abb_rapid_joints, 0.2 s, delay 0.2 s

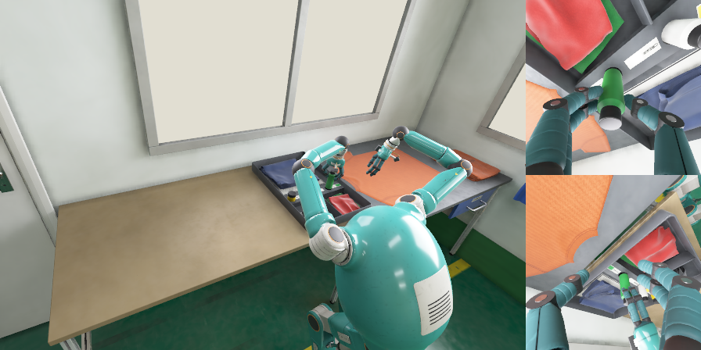R joints 96 120 -38 117 126 -84 -102, 421 -343 988, 24 25 -94, -71 71 1, 68, tips 0 -43 145, 12 42 146, -12 42 146. L joints 142 19 -78 67 -81 84 127, 523 -183 919, 18 -16 -97, 68 74 0, 28, tips 0 22 145, 12 -22 146, -12 -25 146. Torso joints 305. Base. Camera -351 818 1727, 70 -45 -55, -49 -87 8
T_ROB_R: MoveAbsJ [95.8,120.1,-37.8,116.8,125.9,-84.3,-101.7], vmax, fine, tool0;
T_ROB_R: g_MoveTo 68.0;
T_ROB_R: Set_thumb [0.0,-43.2,145.0];
T_ROB_R: Set_index [11.5,42.0,146.1];
T_ROB_R: Set_middle [-11.5,41.9,146.2];
T_ROB_L: MoveAbsJ [141.6,19.5,-77.9,66.9,-81.2,83.5,126.5], vmax, fine, tool0;
T_ROB_L: g_MoveTo 28.3;
T_ROB_L: Set_thumb [0.0,22.0,144.7];
T_ROB_L: Set_index [11.5,-22.1,145.9];
T_ROB_L: Set_middle [-11.5,-24.6,146.5];
Set_torso [305.1];
Set_base [0.0,0.0,0.0];

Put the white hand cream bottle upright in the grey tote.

T_ROB_R: g_MoveTo 68.2;
T_ROB_R: Set_thumb [0.0,-43.4,145.0];
T_ROB_R: Set_index [11.5,41.7,146.1];
T_ROB_R: Set_middle [-11.5,41.6,146.2];
T_ROB_L: MoveAbsJ [141.0,19.4,-78.3,67.2,-81.6,82.9,126.7], vmax, fine, tool0;
T_ROB_L: g_MoveTo 13.7;
T_ROB_L: Set_thumb [0.0,8.7,139.7];
T_ROB_L: Set_index [11.5,-12.3,143.0];
T_ROB_L: Set_middle [-11.5,-12.4,143.4];
Set_base [0.0,0.1,0.0];
